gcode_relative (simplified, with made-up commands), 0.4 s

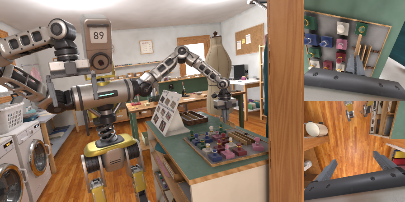R 378 -142 385, 0 0 -100, 0 100 0, 110. L 280 606 117, 1 0 -100, 31 95 1, 3. Base. Camera 991 -157 447, -90 41 -17, 43 90 -12

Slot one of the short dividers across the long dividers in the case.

T2 G91 G1 X-72.9 Y16.4 Z1.4 A-0.5 B-0.5 C-15.2 S0.1
